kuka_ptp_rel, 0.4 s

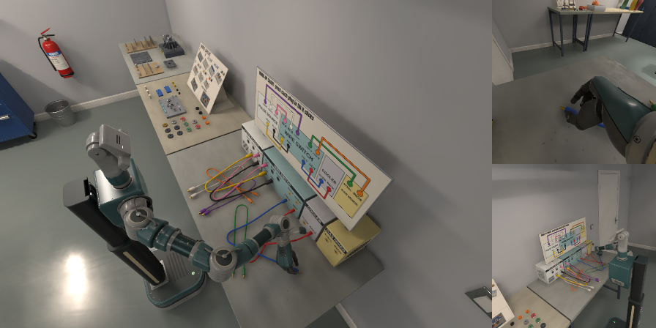R joints 77 54 -93 68 -135 99 -14, 578 -529 890, 35 -41 -84, -73 -68 4, 9, tips 16 30 123, 16 64 124, 6 43 73, -10 40 65, -21 39 59. Torso joints 684. Base. Camera 222 -699 1979, 32 57 -76, 88 -48 1

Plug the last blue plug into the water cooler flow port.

PTP_REL {A1 -2.50, A2 -3.50, A3 0.28, A4 -6.33, A5 1.18, A6 -0.88, A7 2.32}
GRIP(13.6)
SET_thumb({thumb_x -0.4, thumb_y -0.2, thumb_z 0.9})
SET_index({index_x -0.4, index_y 1.3, index_z 0.8})
SET_middle({middle_x 0.2, middle_y -0.1, middle_z 0.8})
SET_ring({ring_x 0.0, ring_y 0.7, ring_z 0.1})
SET_little({little_x -0.2, little_y 0.8, little_z 0.5})
